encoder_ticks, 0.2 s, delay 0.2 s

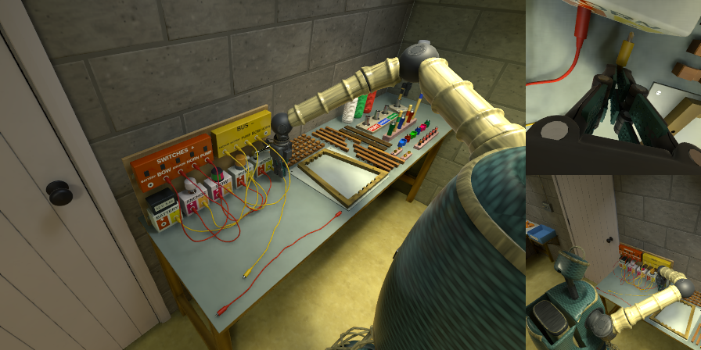R joints 109 30 49 93 -72 -60 46, 792 -149 42, -2 0 -100, 11 -99 0, 5. Torso joints 621. Camera 100 458 762, 63 -46 -63, -59 -81 1
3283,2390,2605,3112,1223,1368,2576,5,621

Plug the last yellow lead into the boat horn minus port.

3275,2377,2608,3079,1236,1364,2556,0,621
